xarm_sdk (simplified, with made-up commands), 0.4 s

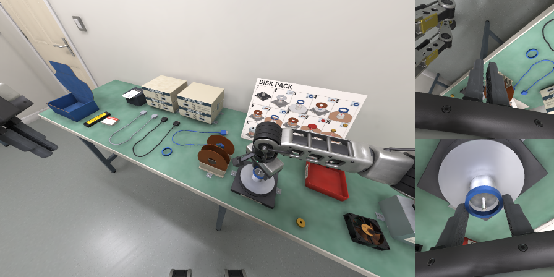R 393 -196 85, 12 -22 -97, 88 47 0, 49. L 310 345 306, 2 -29 -96, 100 7 0, 6. Base. Head 0 46. Camera 121 0 533, 70 0 -72, 0 -100 0
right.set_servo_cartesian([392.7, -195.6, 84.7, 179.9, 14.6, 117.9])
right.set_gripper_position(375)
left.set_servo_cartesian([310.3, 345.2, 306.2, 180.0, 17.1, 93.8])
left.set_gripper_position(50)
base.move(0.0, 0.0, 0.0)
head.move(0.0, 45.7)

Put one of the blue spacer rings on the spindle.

right.set_servo_cartesian([392.6, -196.0, 74.5, 179.9, 14.6, 117.9])
right.set_gripper_position(298)
left.set_gripper_position(63)
